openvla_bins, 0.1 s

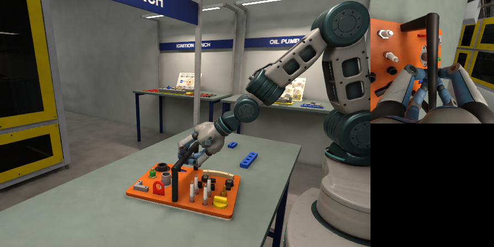R -3 113 740, -69 60 41, -22 -71 67, 3, tips 0 -11 154, 13 0 153, 0 11 156, -10 0 155. Base. Camera 413, 1 -97 -26

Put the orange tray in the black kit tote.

128 126 128 128 128 128 0 128 128 128 128 128 128 128 128 128 128 128 128 128 128 128
